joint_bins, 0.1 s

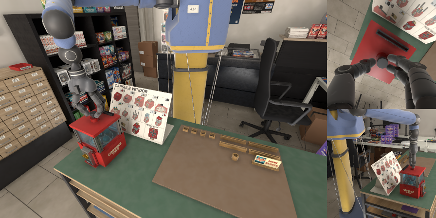R joints 94 69 -109 100 -74 -1 30, 678 -568 265, 0 2 -100, 0 100 2, 29, tips 0 -27 176, 15 25 178, -15 25 177. Torso joints 937. Base. Camera 1244 -208 650, -84 -4 -55, -3 100 -2

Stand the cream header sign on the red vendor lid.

130 128 129 129 125 129 129 52 128 128 128 128 128 128 128 128 129 128 128 128 128
